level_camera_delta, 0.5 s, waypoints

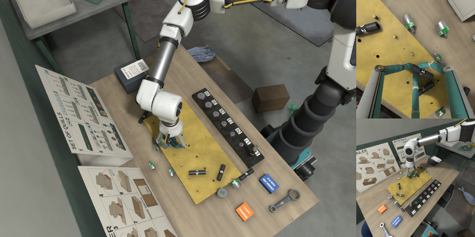R -54 918 404, 0 100 1, -74 -1 67, 17, tips 0 -15 199, 13 7 199, -12 7 200. Base. Camera 946, -3 87 50, 100 4 0

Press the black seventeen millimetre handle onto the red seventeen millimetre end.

R500500500500500500483t500510497i486493495m514492495 B500500500
